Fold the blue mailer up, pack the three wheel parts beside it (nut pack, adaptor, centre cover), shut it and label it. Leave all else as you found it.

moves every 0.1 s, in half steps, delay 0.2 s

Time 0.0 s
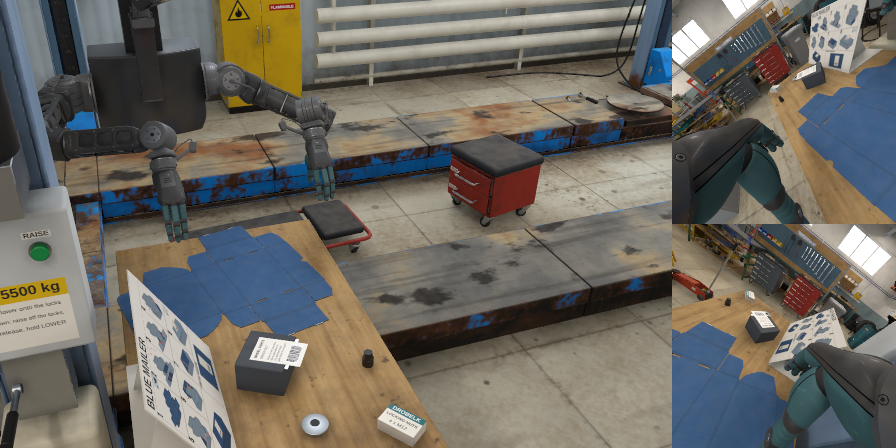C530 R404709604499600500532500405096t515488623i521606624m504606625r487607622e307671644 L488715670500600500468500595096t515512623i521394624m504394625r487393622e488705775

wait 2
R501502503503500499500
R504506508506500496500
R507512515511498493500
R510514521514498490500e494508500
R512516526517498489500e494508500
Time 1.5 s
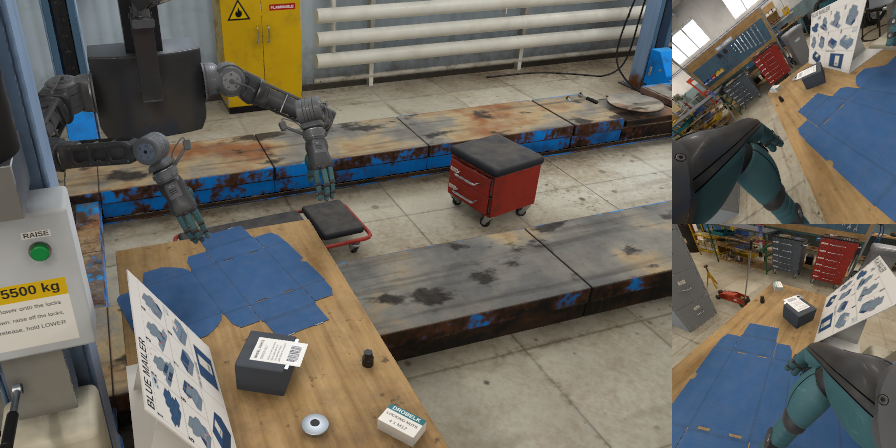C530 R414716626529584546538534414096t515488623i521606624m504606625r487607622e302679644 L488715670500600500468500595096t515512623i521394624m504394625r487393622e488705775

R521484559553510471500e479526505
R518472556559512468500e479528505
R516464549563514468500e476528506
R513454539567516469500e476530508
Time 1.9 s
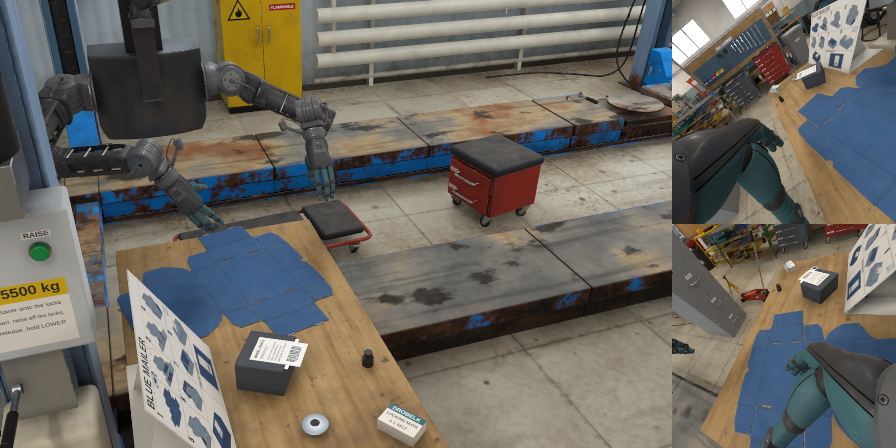C530 R420711640549551571543557430096t515488623i521606624m504606625r487607622e297684645 L488715670500600500468500595096t515512623i521394624m504394625r487393622e488705775

R509446529569518470500e475534510
R505440517570520470500e472532511
R501434503572522471500e474534514
R497428486573524469500e472530513
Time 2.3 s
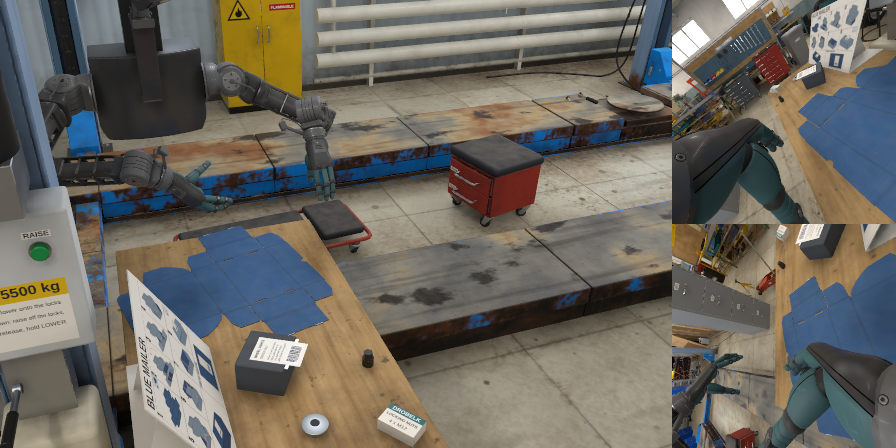C530 R423697647565498576551576458096t515488623i521606624m504606625r487607622e292691647 L488715670500600500468500595096t515512623i521394624m504394625r487393622e488705775

R491424467574528467500e472528513
R484422450572530467500e471526515
R479426435569532468500e474522514
R471436423570536472500e474520514
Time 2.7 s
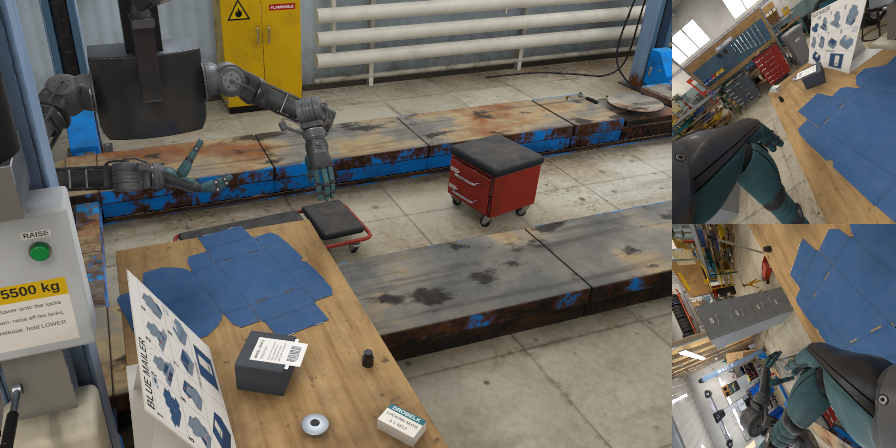C530 R421679640571447546564576489096t515488623i521606624m504606625r487607622e286697650 L488715670500600500468500595096t515512623i521394624m504394625r487393622e488705775

R463454414570538477500e473520516
R456474410571538481500e473518516
R454498411573536486500e476518514
R452522414576534491500
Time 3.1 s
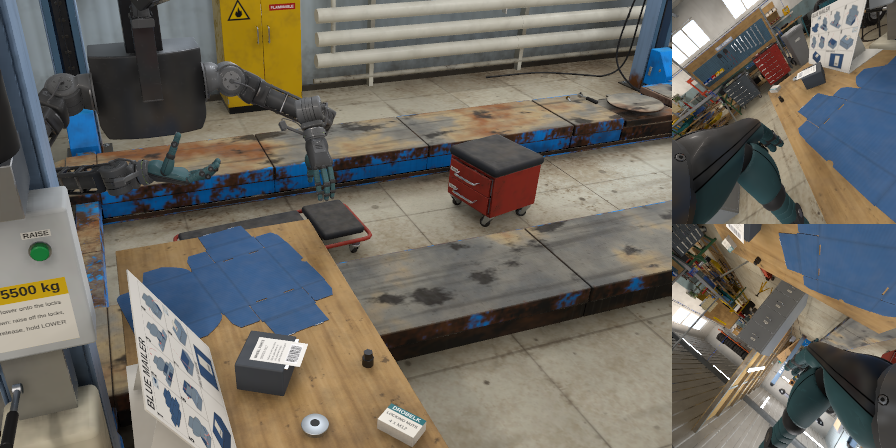C530 R413667619565424491576564507096t515488623i521606624m504606625r487607622e280700653 L488715670500600500468500595096t515512623i521394624m504394625r487393622e488704775

R451542425576530496500e475516516
R450560439574528502500e475514516
R452576457574524508500e475514516
R453586476573520510500e475512516
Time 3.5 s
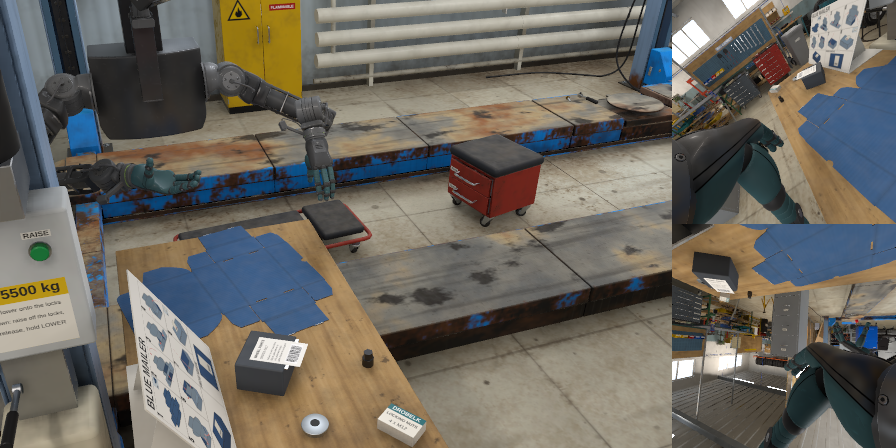C530 R402676600554444437581554522096t515488623i521606624m504606625r487607622e274703657 L488715670500600500468500595096t515512623i521394624m504394625r487393622e488705775

R458592498572514513500e475510516
R458594515570510517500e477508515
R460594532568506518500e477508515
R461588548565502520500e480506514
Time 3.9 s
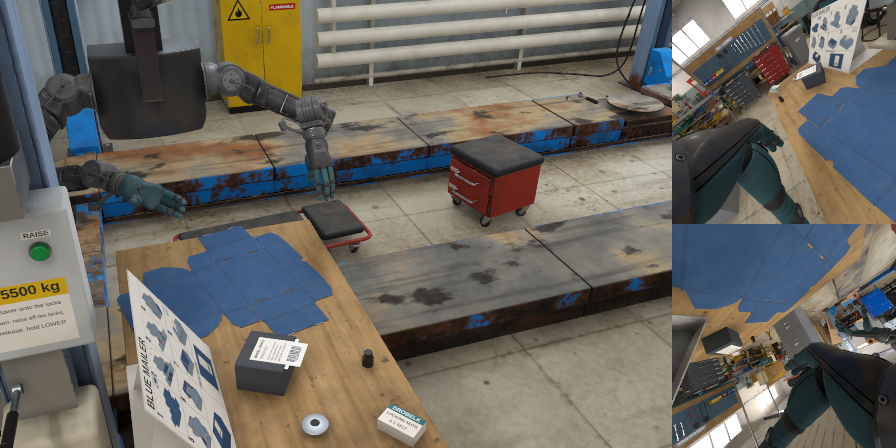C530 R392698598548491413580545540096t515488623i521606624m504606625r487607622e268706660 L488715670500600500468500595096t515512623i521394624m504394625r487393622e488705775

R462580563563498521500e480504514
R462572574560494522500e480504514
R462560580556492522500e483502511
R462550586552488521500e483502511
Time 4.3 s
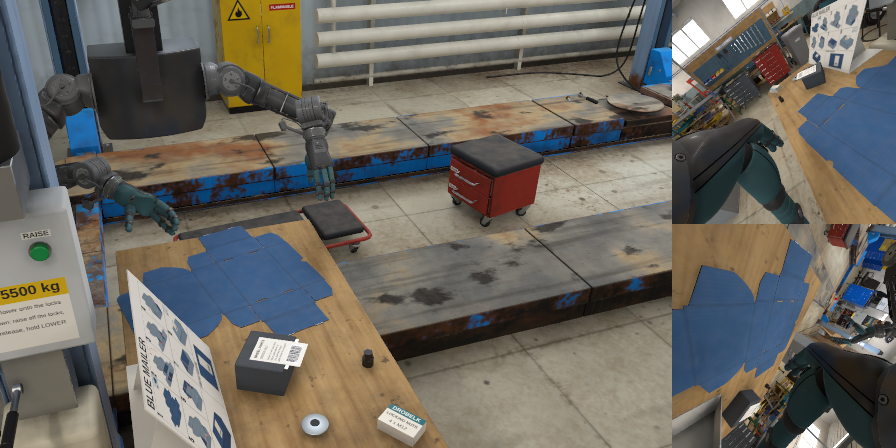C530 R383718611546539421573534559096t515488623i521606624m504606625r487607622e263707664 L488715670500600500468500595096t515512623i521394624m504394625r487393622e488705775

R462538586548486520500e485502512
R462530586544484520500e488502510
R463522584540484519500e488500509
R462514580537482516500e488500509
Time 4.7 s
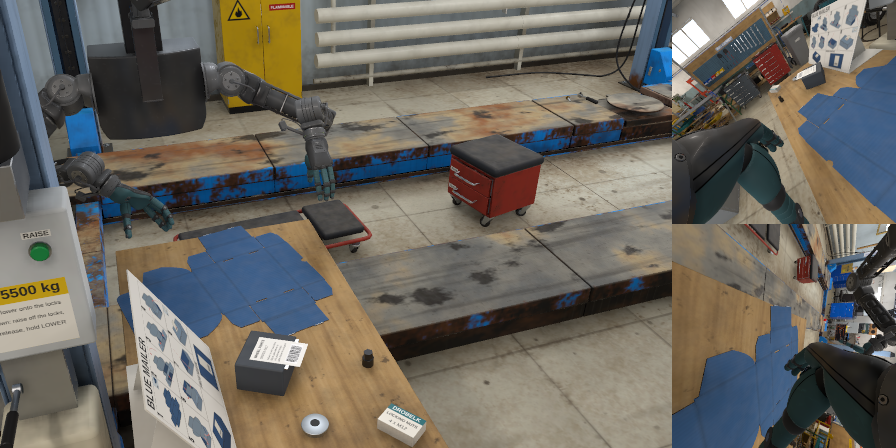C530 R375728632544571445562520576096t515488623i521606624m504606625r487607622e259707666 L488715670500600500468500595096t515512623i521394624m504394625r487393622e488705775

R462506574533482514500e488500509
R465502566529484513500e491500507
R468500559527484512500e493500506
R471496551524486511500e494500504
